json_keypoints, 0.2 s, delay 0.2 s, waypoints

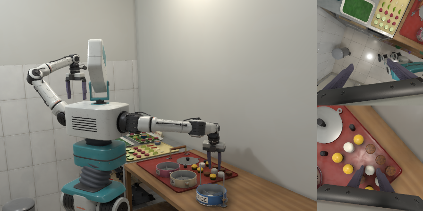R 503 -502 865, 15 2 -99, 13 -99 0, 47. L 299 395 1285, 0 0 -100, 0 -100 0, 128. Base. Camera -1226 -1109 1568, 86 49 -17, 49 -87 -3
{"right": {"points": [485.4, -505.3, 983.6, 498.6, -469.1, 865.1, 507.6, -535.8, 864.8]}, "left": {"points": [298.5, 395.3, 1405.3, 298.7, 321.2, 1285.4, 298.5, 469.2, 1285.3]}, "base": [0.0, 0.0, 0.000]}

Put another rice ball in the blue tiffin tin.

{"right": {"points": [485.4, -505.5, 969.7, 498.5, -469.4, 851.2, 508.0, -535.9, 851.0]}, "left": {"points": [299.2, 394.5, 1405.1, 299.4, 320.4, 1285.2, 299.3, 468.4, 1285.1]}}
